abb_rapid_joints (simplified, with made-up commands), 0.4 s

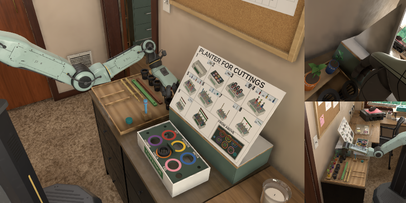R joints 51 40 64 -39 -95 73, 403 -605 842, -3 -3 -100, -66 -75 4, 56, tips 20 18 149, 31 93 150, 9 94 149, -14 49 80. Torso joints 590. Base. Camera -651 -656 1604, 79 10 -60, 11 -99 -2
MoveAbsJ [51.3,40.3,63.8,-38.6,-94.8,73.3], v10, fine, tool0;
g_MoveTo 56.3;
Set_thumb [19.7,18.3,148.7];
Set_index [31.0,93.1,149.9];
Set_middle [8.6,94.2,149.5];
Set_ring [-13.7,48.6,80.0];
Set_torso [590.3];
Set_base [0.0,0.0,0.0];

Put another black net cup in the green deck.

MoveAbsJ [51.3,40.1,61.5,-38.5,-92.6,75.0], v50, fine, tool0;
g_MoveTo 39.4;
Set_thumb [19.8,27.9,148.7];
Set_index [31.0,85.3,150.0];
Set_middle [8.6,84.3,149.5];
Set_ring [-13.7,48.6,79.7];
